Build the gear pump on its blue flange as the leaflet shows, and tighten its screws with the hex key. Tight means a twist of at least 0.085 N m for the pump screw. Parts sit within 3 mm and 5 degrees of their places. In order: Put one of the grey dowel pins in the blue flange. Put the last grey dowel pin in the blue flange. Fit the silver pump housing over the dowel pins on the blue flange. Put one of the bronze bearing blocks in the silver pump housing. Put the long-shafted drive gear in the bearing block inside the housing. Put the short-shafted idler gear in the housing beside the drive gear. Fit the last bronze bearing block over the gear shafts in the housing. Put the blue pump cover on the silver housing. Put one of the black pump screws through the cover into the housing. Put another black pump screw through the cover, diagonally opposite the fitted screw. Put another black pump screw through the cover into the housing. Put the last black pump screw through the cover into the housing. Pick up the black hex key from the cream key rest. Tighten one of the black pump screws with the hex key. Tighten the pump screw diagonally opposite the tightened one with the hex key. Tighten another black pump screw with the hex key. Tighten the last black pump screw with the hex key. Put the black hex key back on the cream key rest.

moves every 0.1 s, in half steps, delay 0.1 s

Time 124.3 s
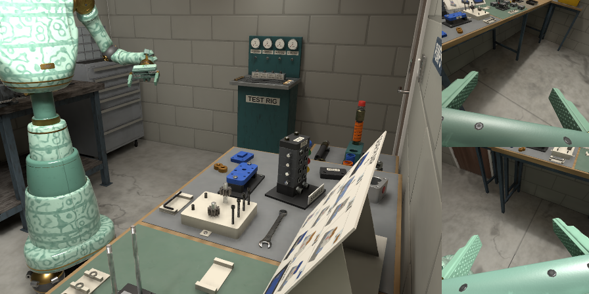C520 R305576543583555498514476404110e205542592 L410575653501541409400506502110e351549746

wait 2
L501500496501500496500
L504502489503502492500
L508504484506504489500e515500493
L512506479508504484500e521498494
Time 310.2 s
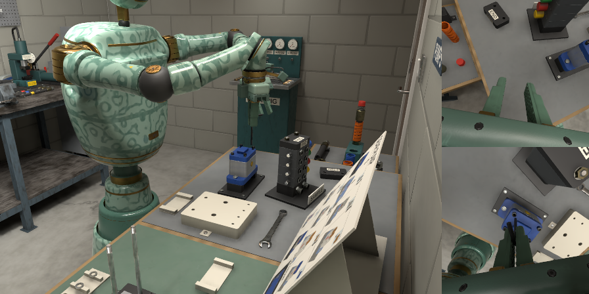C520 R525577505500600500547500412004e461542479 L541584558530582451414500448030e516527656

R502506501499482497500
R498504499
R498504499
R498504499
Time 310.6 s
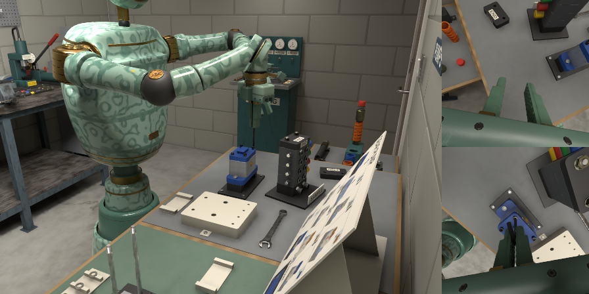C520 R526579506501600500560499420004e461544479 L541584558530582451414500448030e516527656

R500504500499508502500
R500504500500548500500
R498500499500592500500
R499500497500612500500
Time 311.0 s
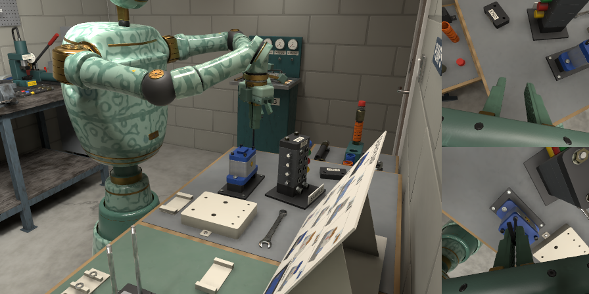C520 R526580506500600500547500412004e461543479 L541584558530582451414500448030e516527656

R499500497500614500500
R499500497500614500500
R499500497500614500500
R499500497499614502500
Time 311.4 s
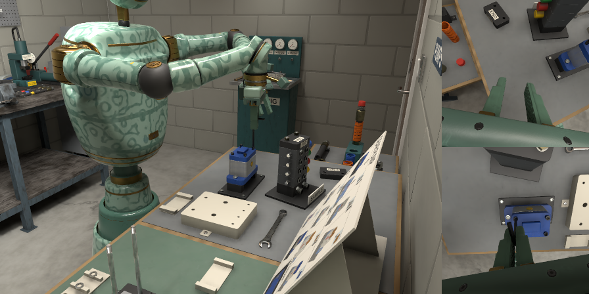C520 R525580505500600500463500407004e460538477 L541584558530582451414500448030e516527656

R498500499499614502500
R496500499500616500500
R496500499500614500500
R496500499500614500500
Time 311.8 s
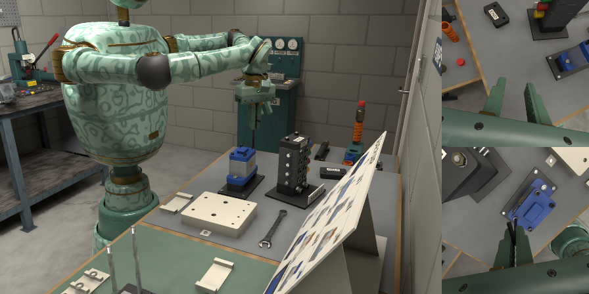C520 R525580505501600501402501478004e459531475 L541584558530582451414500448030e516527656

R497500501499612502500
R497500501499614502500
R497500501500616500500
R497500501500614500500
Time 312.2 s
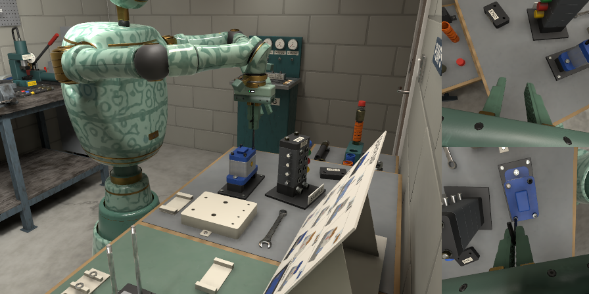C520 R525580505500600500414500551004e459526475 L541584558530582451414500448030e516527656

R497500501500616500500
R499500502500616500500
R499500502500614500500e502466513
R499500502502614501500
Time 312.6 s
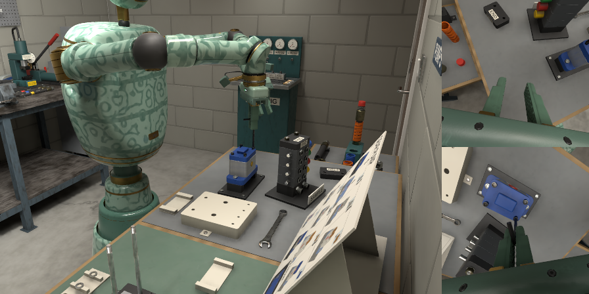C520 R524580506501600500484500599004e458520476 L541584558530582451414500448030e516527656

R499500502500612500500
R501498503500614500500
R501498503500614500500
R502498501501614498500e499484508
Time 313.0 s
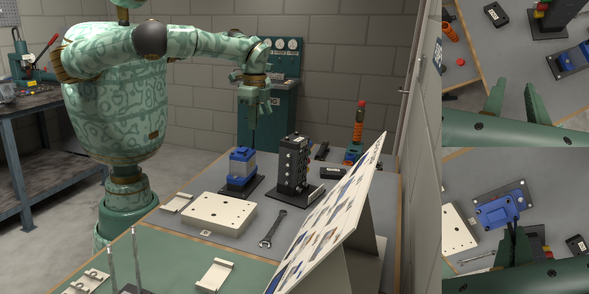C520 R525580506500600500564500577004e458513479 L541584558530582451414500448030e516526656

R502498501501604498500e497494501
R500494500501560498500
R500490500500510500500
R500486500500480500500
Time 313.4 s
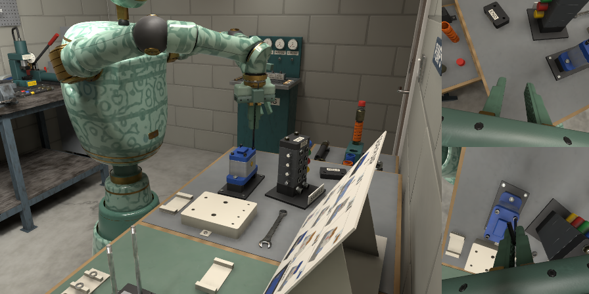C520 R525580506500600500598500517004e458511480 L541584558530582451414500448030e516526656

R497488501498462499500
R496492499498432499500
R496498499500404500500
R497500497500392500500
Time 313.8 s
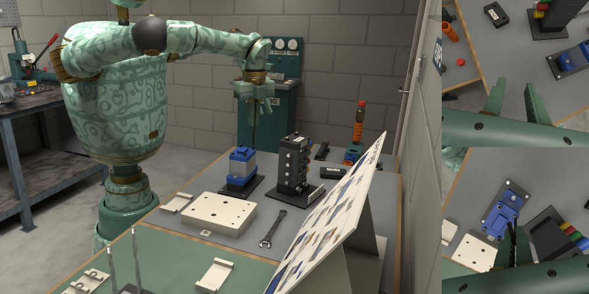C520 R525577506501600499589500546004e458512479 L541584558530582451414500448030e516526656

R497500497500388500500
R497498497500386500500
R497498497498388499500
R499500497498388499500
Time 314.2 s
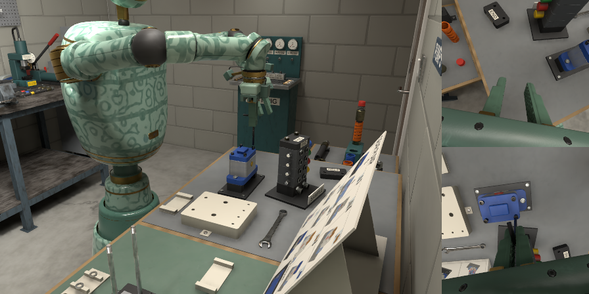C520 R524577505501600500514499599004e458521475 L541584558530582451414500448030e516526656

R499500497499388502500
R499500497499388502500
R501500498498386499500
R501498498499388497500
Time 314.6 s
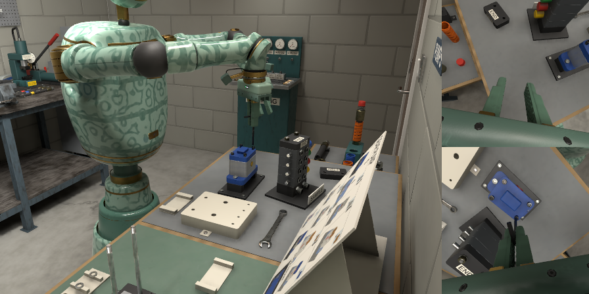C520 R524577505500600500435500576004e458528474 L541584558530582451414500448030e516526656

R499498497500388500500
R498500499500388500500
R500500500498388499500
R500498500498386499500
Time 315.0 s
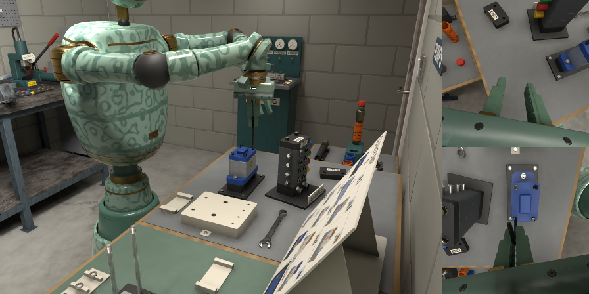C520 R524577504500600501401500511004e459532475 L541584558530582451414500448030e516526656

R500498500500386500500e504518506
R500500500500386500500
R500498500500388500500
R499498502500390500500
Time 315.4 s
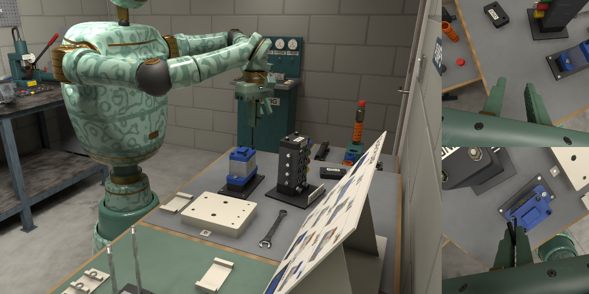C520 R525577504500600500427500432004e460537476 L541584558530582451414500448030e516526656

R499498502501388498500
R497500501499386497500
R498500499498386499500
R497500501500388500500e502512507
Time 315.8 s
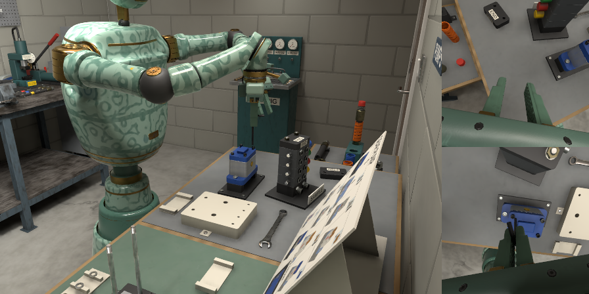C520 R525577504500600500503500400004e460543478 L541584558530582451414500448030e516526656

R497500503500396500500
R497498501500436500500
hold
hold
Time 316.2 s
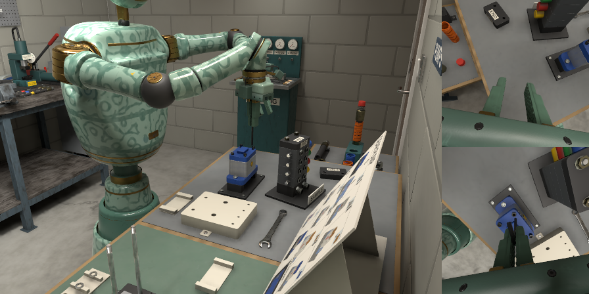C520 R524577504500600500567500426004e460546480 L541584558530582451414500448030e516526656

R500498500500500500500
hold
R498498499
R499500502
R502504507500496500500
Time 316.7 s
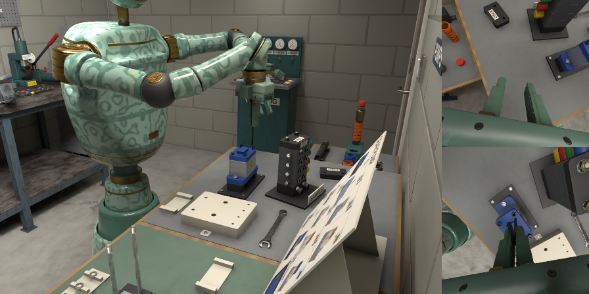C520 R525577504500600500568500427004e461545480 L541584558530582451414500448030e516526656

R505506510500492500500
R504506508
R501506504
R500506500
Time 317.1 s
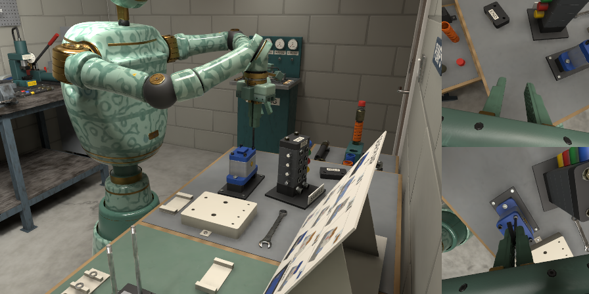C520 R526579506500600500571500429004e461547482 L541584558530582451414500448030e516526656

R500504500
R497504501
R498504499498508499500
R500502500500548500500
